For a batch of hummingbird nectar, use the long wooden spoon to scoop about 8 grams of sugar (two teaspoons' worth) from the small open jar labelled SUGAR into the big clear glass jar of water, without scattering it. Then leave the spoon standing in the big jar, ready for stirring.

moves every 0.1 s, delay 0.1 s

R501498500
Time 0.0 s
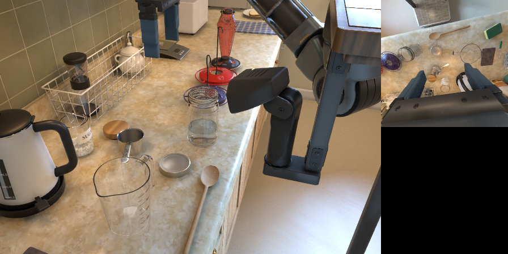C534 R483564413500600500470500405094e529537484

R502500498500499499500
R503504496500498498494
R506512491500495496500
R508522486501491494488
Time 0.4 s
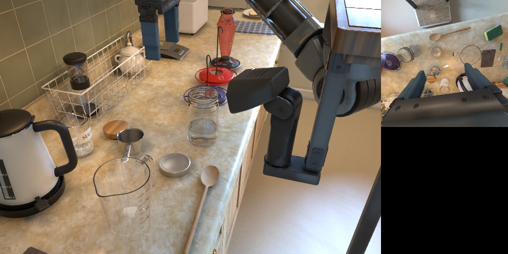C534 R484567411503600500473501404094e527538483

R510532480501488493500
R511539476502486492487
R511540474502485491500
R510537473502484490496e469518480
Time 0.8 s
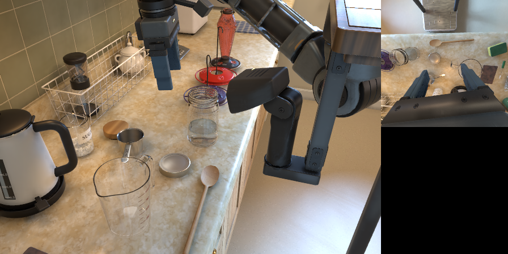C534 R487580404513599504490506401078e520544481

R509531474502485489500
R508526475503485488497
R507522477503486488500
R507519478504486488500e474510470
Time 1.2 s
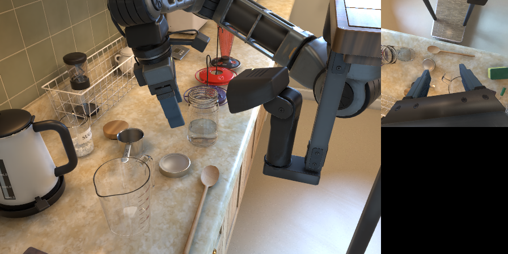C534 R490593393527595513513509401071e507551471

R507517479504487487500e477505468
R506515480505487487495e480502468
R505515482505487488500e480504465
R505513482506487488500e482503465
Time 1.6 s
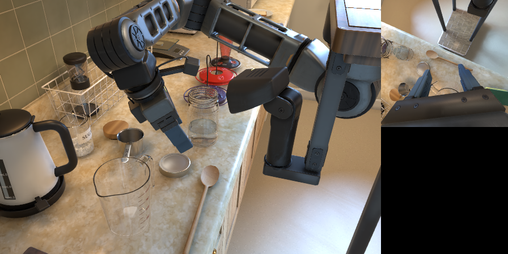C534 R493601385541588525534511407066e497554458

R506513483506487488500e484500463
R506513484507487488496e486498462
R505513486507487489500e487501463
R505514487507487489497e488502461
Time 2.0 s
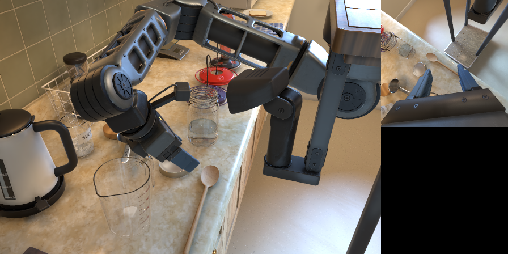C534 R495608377549575544555513417062e489554438

R505515489507486489500e492496460
R505515490508486490500e495491457
R505516492508486491500e498489457
R505519494508486491495e498494456
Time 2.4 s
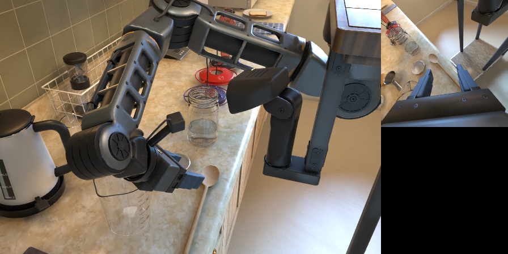C534 R496615373549561562572511431059e487552421

R505522497507485491500e498500459
R506524500507485492500e498505463
R506529504506484493500e497512470
R506535509505483493495e495521478
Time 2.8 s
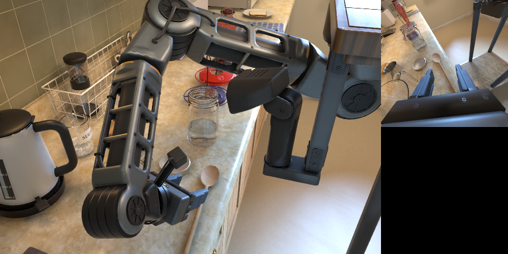C534 R498626373541548577586508449054e486554406

R506540516503483494500e493528489
R506542521501485496500e493528498
R505539524498487497500
R504532521497490498500
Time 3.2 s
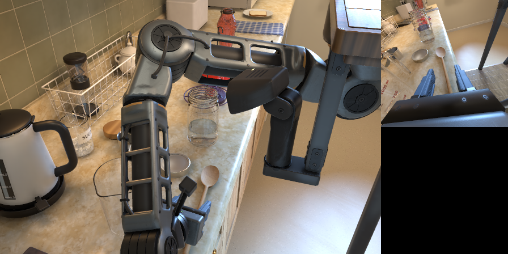C534 R500643381526544586595502470049e483565403

R503522516497493499500
R502514510497496499500
R501506506
hold
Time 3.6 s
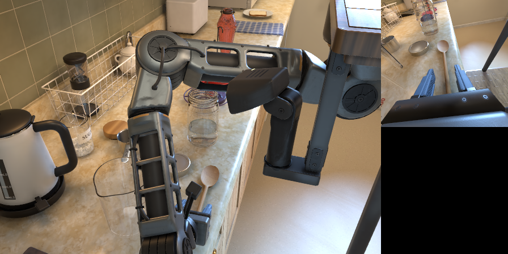C534 R500650385521546586597500476049e482569406

hold
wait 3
R502497501
hold
hold
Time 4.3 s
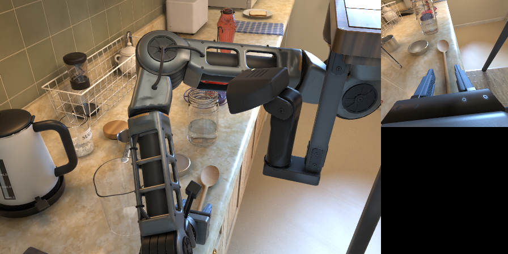C534 R500650386521546586597500476049e482569407

hold
R502500499500499500489
R503501498
R503503498500499501482
R502504499
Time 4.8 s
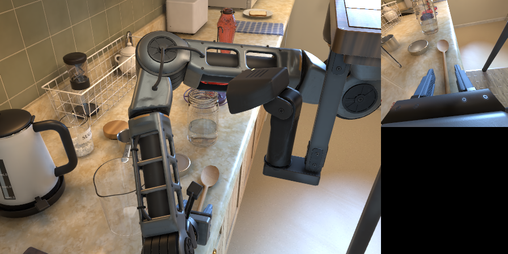C534 R501651385520546586597500477042e482570406

R502504499500499500500
R502504499
R502504499
R501503500
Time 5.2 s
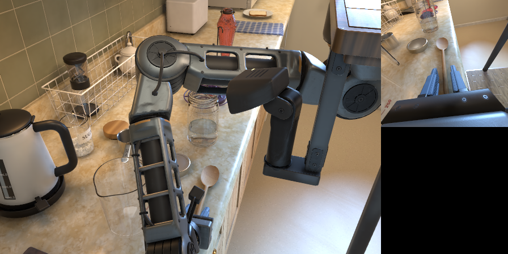C534 R501653385519546587598500478031e482571405

R501502501e500501498
R501502501e500501498
R501502500e500501497
R501503500
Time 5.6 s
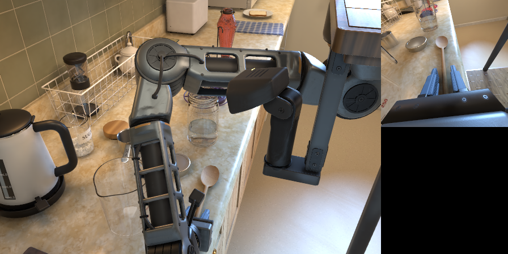C534 R501655385519546587598500478031e482573404

R501498500
hold
hold
hold
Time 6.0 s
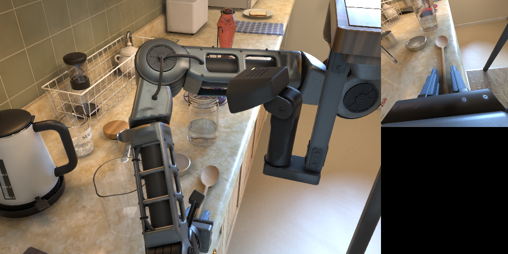C534 R501655384519546587598500478031e482572404

hold
hold
hold
R501498500500500500469
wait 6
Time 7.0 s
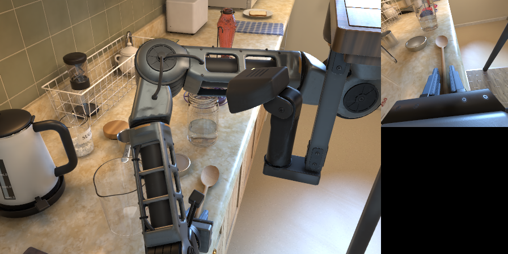C534 R501655384519546587598500478016e482572404

hold
hold
hold
R501497501
R501492501e500494501
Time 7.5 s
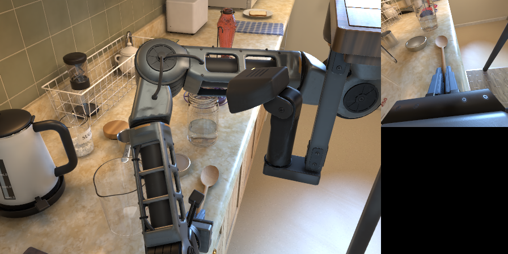C534 R501655384519546587598500478011e482572404

R501485501e500487500
R501478500e500480500
R501472500e500476501
R502470500e500475501
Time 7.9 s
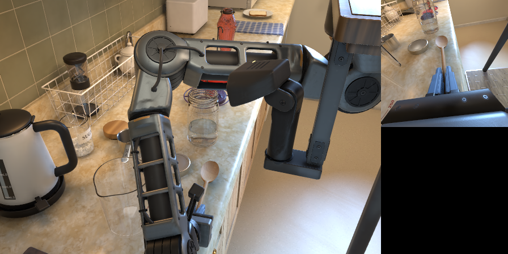C534 R501649384519546586598500478011e482565405

R502474501e500477500
R501476501e500478500
R501476500e500478500
R501477500e500479499
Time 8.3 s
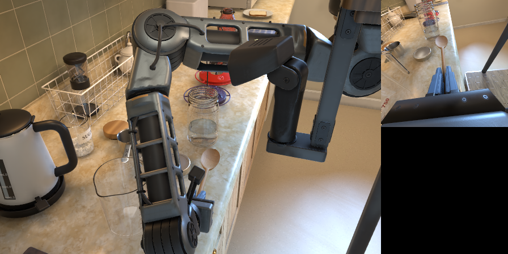C534 R501638384519546587598500478011e482555405

R501477501e500479499
R501478501e500479500
R502477500e500479500
R502478500e500480500
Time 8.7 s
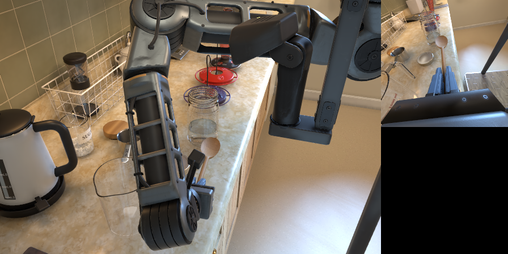C534 R501629384519546586598500478011e482546405

R501480500e500482499
R501486501e499486498
hold
hold
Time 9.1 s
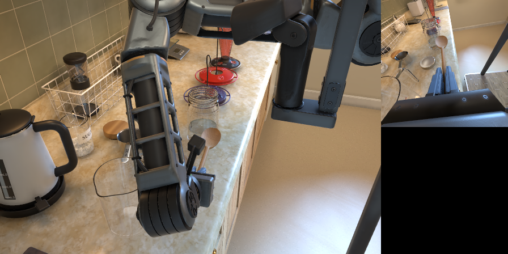C534 R501623384519546587598500478011e482540405

hold
hold
hold
R501494500499499500500
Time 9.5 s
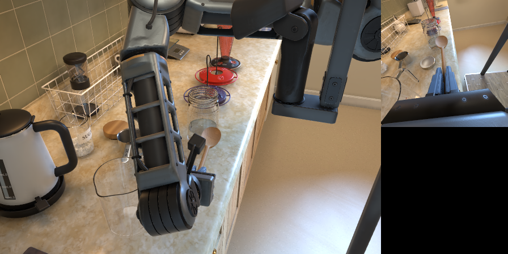C534 R501623384519546587598500478011e482540404

R501488499497497500500
R501479497493495499500
R501471497490493498500
R500462497487491496500
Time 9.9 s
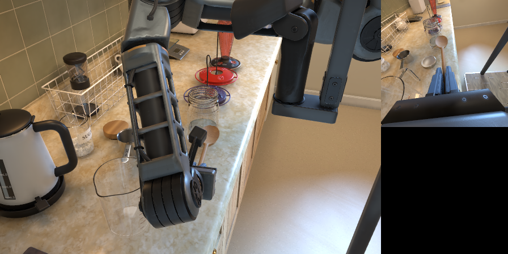C534 R501619384516550585598498482011e482536406

R498458497486489495500e510460526
R495454498485489494500
R492453499485489494500
R488452500485489493500
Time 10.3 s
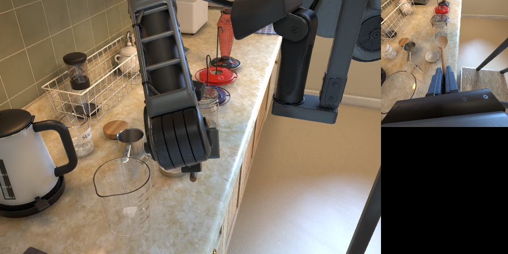C534 R499600382508568573599488501011e488517421

R484451502486489493500e518472537
R481450505486489493500e520474539
R479450509486488494500e521479541
R480453516486487495500e522485545
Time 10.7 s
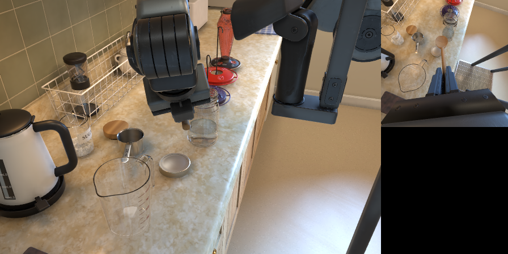C534 R492580383505581558596480520011e496507438

R481456523486487497500e525491549
R484463531487487499500e527497553
R486470537488486500500e530503556
R487478544488485501500e532512559
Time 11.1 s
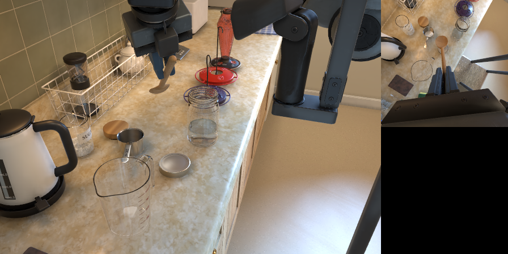C534 R484564393499591541589482542011e507505460

R489487548489484501500e534521560
R488496552490483502500e535530558
R486504551492483503500e535534552
R483514548495482504500e531538544
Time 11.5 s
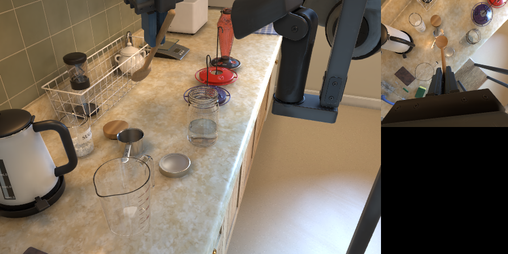C534 R478560411490596526578491562011e517512479

R481522543497482505500e532528535
R478530537499481506500e530521528
R477534531501481507500e523525522
R474540524503482508500e514532517
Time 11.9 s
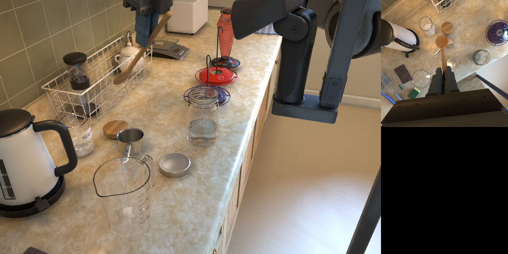C534 R470569429479596516560499580011e531525495

R473542518504483509500e509535513
R472543514505484510500e506534510
R473542511505485511500e506533508
R476537509504488510500
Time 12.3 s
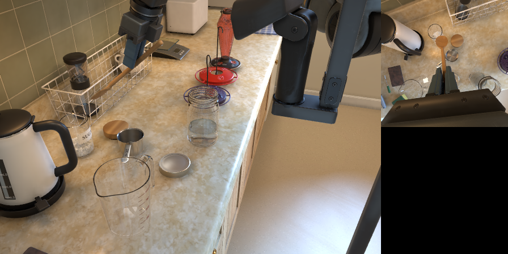C534 R458586438464592514538501592011e535538501

R481530507503490508500
R487520503502493506500
R492512501501496504500
R497504500501498502500
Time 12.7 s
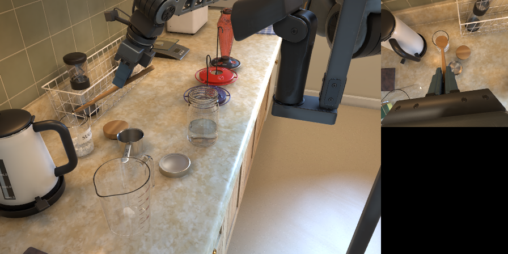C534 R449600442451587511523501597011e537550503

hold
R501499499
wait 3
R501498499
R501498498
hold
